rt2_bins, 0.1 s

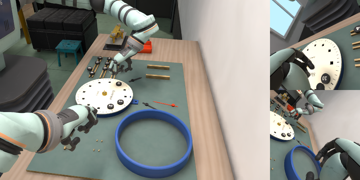R 490 -309 172, 15 27 -95, 45 84 31, 17, tips 14 18 90, 14 60 92, 5 37 62. L 495 82 76, -1 -1 -100, 76 65 -1, 21, tips 13 -16 90, 14 -63 92, 5 -37 62. Base. Camera 622 -597 520, -8 79 -60, 99 12 3

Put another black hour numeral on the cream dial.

0 128 128 128 128 128 128 201 128 128 128 128 128 128 128 128 128 125 149 127 127 129 106 188 128 128 128 128 128 128 128 128 128 128 128 128
